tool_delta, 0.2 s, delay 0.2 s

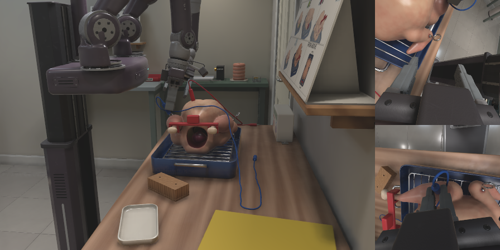R -65 256 1121, -22 96 -18, -11 16 98, 12. L -51 239 1316, -25 71 -66, -92 -39 -7, 70. Base. Camera 1283, -1 27 96, 100 2 0

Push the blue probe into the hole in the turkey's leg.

R492501508500497500488 L501499500500500500500
